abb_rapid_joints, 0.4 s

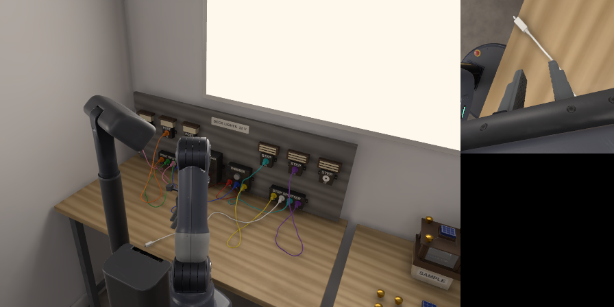R joints -28 26 106 33 57 -121, 318 253 96, -28 37 -89, 79 62 1, 33. Torso joints 425. Base. Camera -565 -412 1037, 79 38 -49, 45 -89 4
MoveAbsJ [-27.9,25.8,106.1,32.9,57.4,-120.7], vmax, fine, tool0;
g_MoveTo 33.3;
Set_torso [424.5];
Set_base [0.0,0.0,0.0];

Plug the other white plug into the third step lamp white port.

MoveAbsJ [-42.2,34.1,100.7,30.8,58.9,-129.8], vmax, fine, tool0;
